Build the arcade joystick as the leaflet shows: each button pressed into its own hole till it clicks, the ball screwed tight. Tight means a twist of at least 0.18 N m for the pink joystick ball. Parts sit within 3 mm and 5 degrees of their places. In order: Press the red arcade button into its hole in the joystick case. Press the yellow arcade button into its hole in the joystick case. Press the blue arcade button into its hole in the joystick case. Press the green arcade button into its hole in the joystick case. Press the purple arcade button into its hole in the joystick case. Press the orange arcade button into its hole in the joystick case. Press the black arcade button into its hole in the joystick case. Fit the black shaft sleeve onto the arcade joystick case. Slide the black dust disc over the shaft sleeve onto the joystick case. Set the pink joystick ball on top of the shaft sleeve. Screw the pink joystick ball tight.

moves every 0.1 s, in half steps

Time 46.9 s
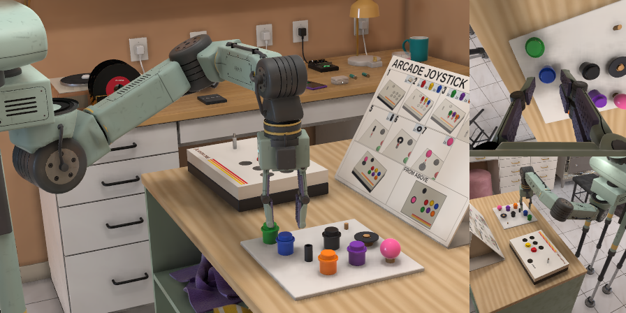C518 R516627568500600500600500505038e478574649

R500532500
R500524500
hold
hold
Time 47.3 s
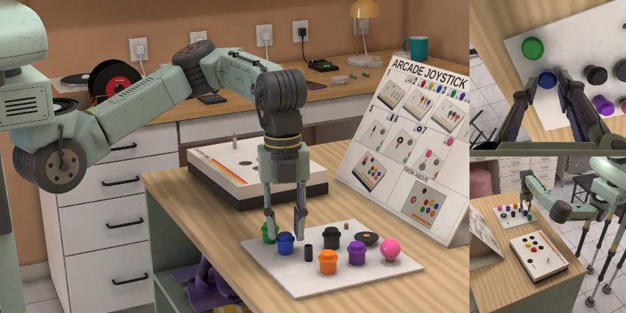C518 R516632568500600500600500505034e479576650

hold
R500500500500500500466
hold
hold
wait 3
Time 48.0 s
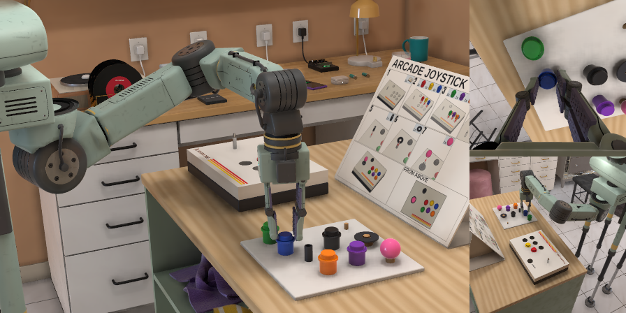C518 R516632567500600500600500505029e479576650

hold
hold
hold
hold
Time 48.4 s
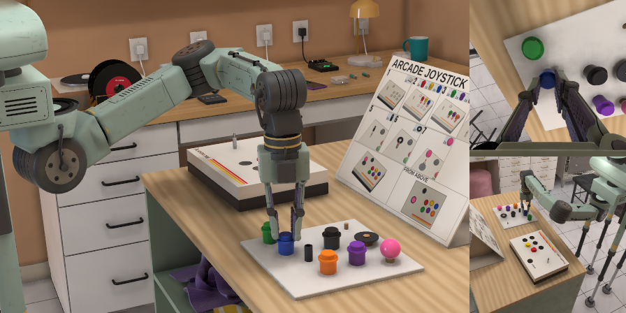C518 R516632567500600500600500505023e479576650

hold
hold
hold
hold
R500482500
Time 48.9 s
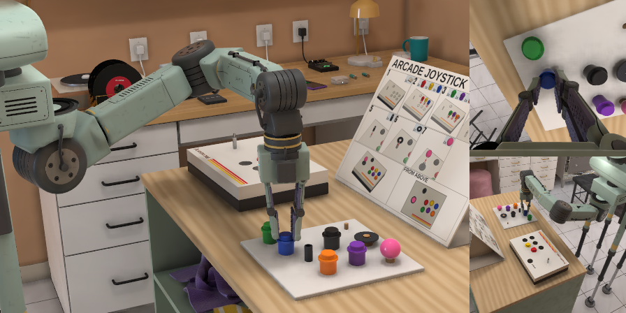C518 R516632567500600500600500505023e479576650

R502458501
R501428506e486466496
R501412517500502500500e478460501
R505424553500508500500e470474526
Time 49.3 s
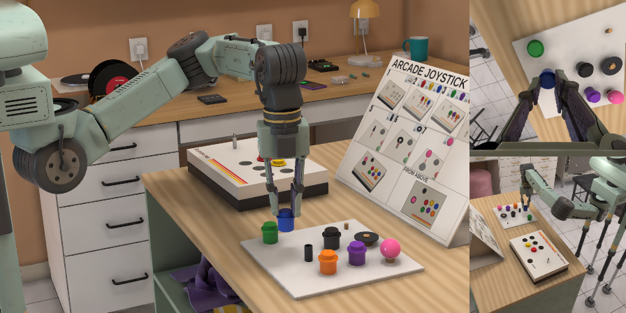C518 R516619569500600500600500505023e476570649

R507454587500512500500e462498552
R509480610502514501500e458514566
R508494614502516501500e456520567
R510500615502516501500e452522564
